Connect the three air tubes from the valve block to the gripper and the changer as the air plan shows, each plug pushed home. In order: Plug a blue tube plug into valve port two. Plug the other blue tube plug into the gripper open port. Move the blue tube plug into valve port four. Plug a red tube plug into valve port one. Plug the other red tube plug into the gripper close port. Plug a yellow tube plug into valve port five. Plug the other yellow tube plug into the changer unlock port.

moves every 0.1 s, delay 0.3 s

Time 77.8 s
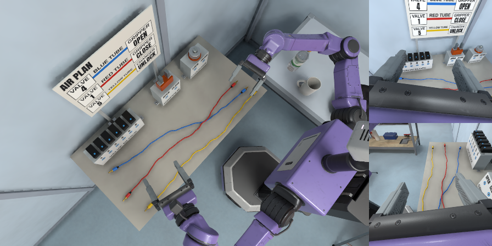C576 R556719340445542428417487555094e668713382 L480677254448535578585511552094e535724169

hold
B503500506
B510500521
R499500500 B520501540
L497502499 B527501555
R495502499 B530502559
R497501499 B528501554
B521501541
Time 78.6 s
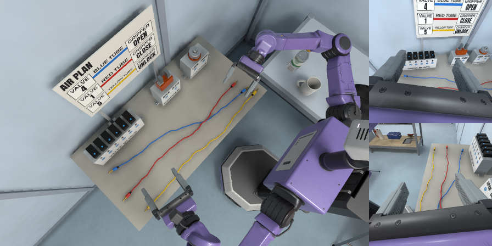C576 R544719336452542423413487547094e651713388 L477676243441535572580511560094e539725163

B510500520
R504498501 L504497501
hold
hold
hold
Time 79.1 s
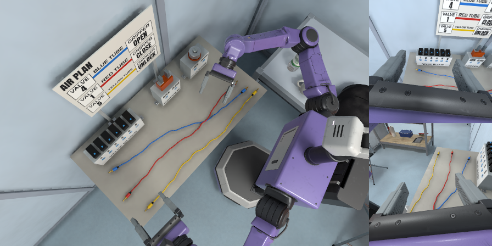C576 R527719330462543418408487536094e628713394 L471677229433536565572511568094e543725157

hold
R500500500
hold
hold
L500500501
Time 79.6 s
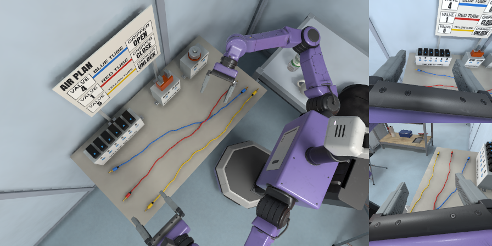C576 R528719330462543418408487536094e629713394 L471677229433536565572511568094e543724158

hold
hold
hold
hold
R497504502503503502500 L498504502500499498500
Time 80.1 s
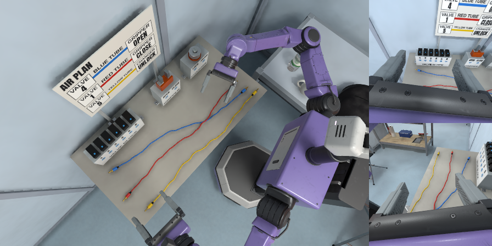C576 R528719330462543418408487536094e629713394 L472677230433535565572511568094e543724158

R492508505507507504500 L496509503500497496500
R486514509512513508500 L492516506500495493500
R481518513516518512500 L489521508500492491500
R478519517519521517500 L486527510500490488500
R476516520521522522500 L484530511500489487500
R477511519521520527500 L483533512500488486500
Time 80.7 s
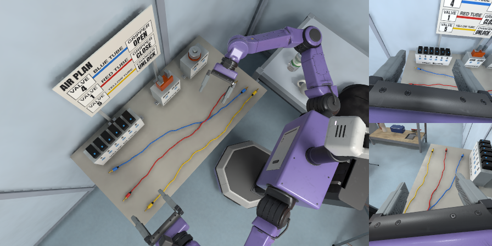C576 R525722332451547427413478544094e631712394 L470680231432539562570507571094e543724158

R479504517520517531500 L483533512499487486500
R483497511518512535500 L483533512499486486500
R488491505517506538500 L482533513499485487500
R494488496515499539500 L482533513499485487500
R501487489514492538500 L481533513499485488500
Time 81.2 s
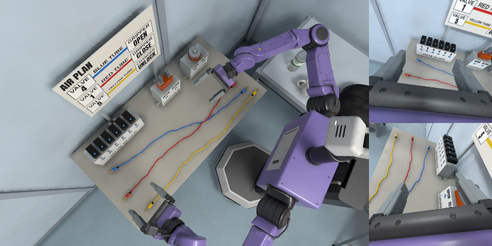C576 R516727339420541455440440552094e638710395 L463692235432552552558496581094e540721160

R507489481513485536500 L481533513498484489500
R513491477513481534500 L481533513498484489500
R519495473513476532500e499500500 L481533514498484490500
R524499470513472529500e495492498 L481533513498483490500
R529505468513468524500 L481534513497483492500
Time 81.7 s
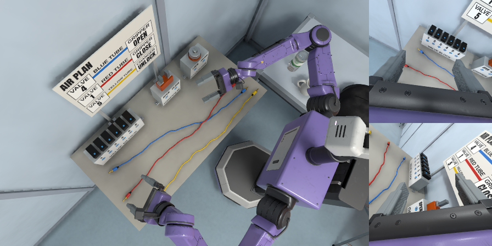C576 R516722336412508452473410535094e641714396 L456705240432563537540489591094e536716164

R533511468514465520500 L481534513497483492500
R537518471516464516500 L481534513497483493500
R540523474517463512500 L481533514497483494500
R542528478518462509500 L481533513496483495500
R543531482519462506500 L481534513496484496500
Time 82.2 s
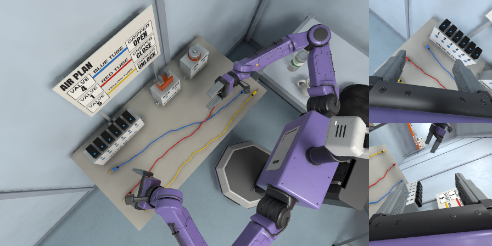C576 R526724324438493422496401512094e638711395 L449717245434572520518489598094e530711171

R544536488521463503500 L481534513496484497500
R543538493522463501500 L481534513496484498500
R543540498524464499500 L481534513496485499500
R542541503525465498500 L482533513496485500500
R541543509527467497500 L482534512496486501500
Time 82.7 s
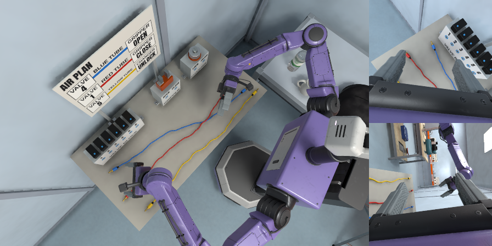C576 R542735317481511403505401488094e631706392 L442730250436577502495493600094e523707182

R539543514528468496500 L483534512496487501500
R537543519529469495500 L483534512497487502500
R535541523530470495500 L483534512497488503500
R532540528531471495500 L483534512497488503500
R529539532532472495500 L483534512496489504500e487513534
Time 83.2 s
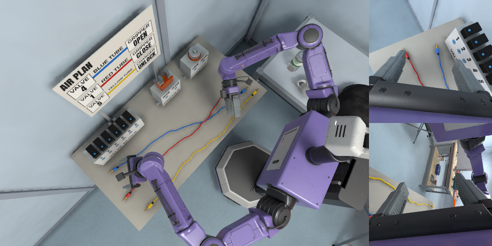C576 R558751320523543413512410459094e622699387 L435743255437576486477499597094e518706194

R526537535534473495500 L484535512496490504500
R523535538534474495460 L484535512497490504460
R520532541535475496460 L484535511497491505460
R517529543535476497474 L485535511497491505465
R514527544536477498500e481484474 L485535511497492506500
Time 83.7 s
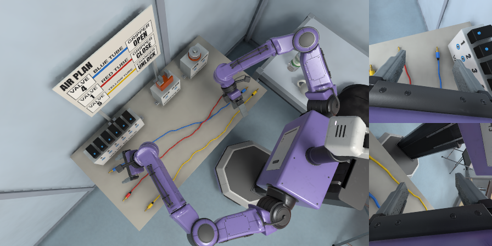C576 R569767332552569451527431432076e613692379 L428756259437573473463502593085e513710206

R510524545537477499500e480487473 L486536511498493506500
R506521545537478500500 L485536511498493506500
R503518544536478501500 L486536511498494506500
R500514540533480502500 L487533510498494505500
R498511535530483502500 L489529509498496505500
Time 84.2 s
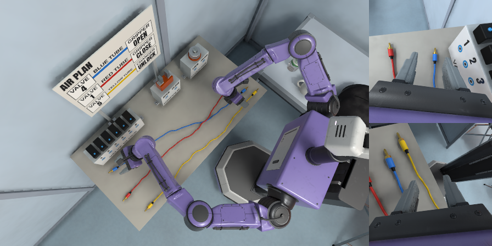C576 R575777349563578503548465419050e606687370 L422769263435567464453502588050e510717219

R497507527524486502500 L492522507499497504500
R497505519518490502500 L494517505499498503500
R498503510 L497510503500499502500
hold
hold
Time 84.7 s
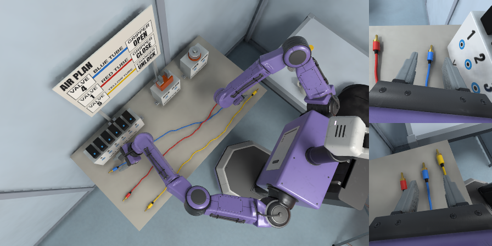C576 R575781362556570544565496424050e599684360 L418780267434563459447501585050e511725230

R500500501501499500500 L500500500
hold
hold
R506507505500500500486 L493506495500500500486
R512514510e503507513 L487513491
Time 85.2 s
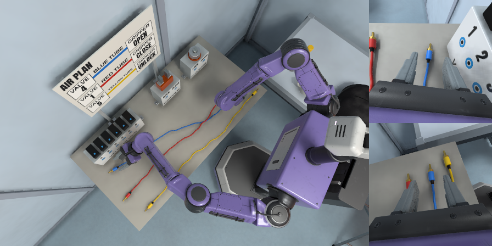C576 R574782363554568549567500426050e599684359 L418781267433562458447500585050e511727231

R518522515e504511518 L481521487500499500500
R519526517e503514519 L479526486
R517525515 L482525488
R513522512 L486521490
R508515507 L491515494
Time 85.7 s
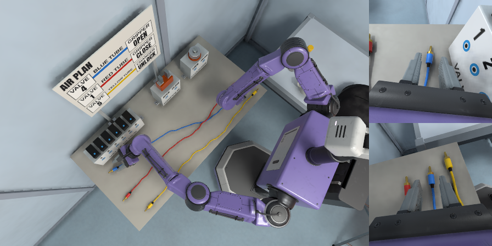C576 R578787367554568549567500426036e599686363 L413786264434562458446500584036e511731234

R505510504 L495510497
hold
hold
hold
R500500500500500500464 L500500500500500501464
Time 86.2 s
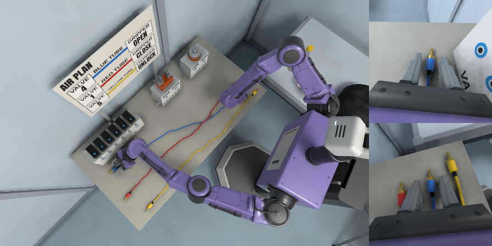C576 R582793370554568549567500426036e599690366 L409792261434562458446500584036e513737239

hold
hold
hold
hold
hold
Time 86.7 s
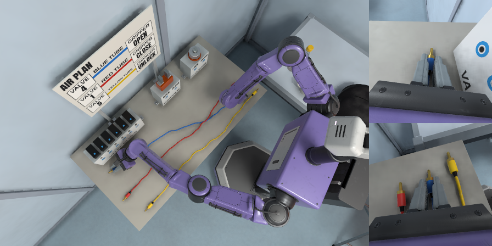C576 R582793370554568549567500426013e599690366 L409793261433562458446500584014e513737239

hold
hold
hold
hold
hold
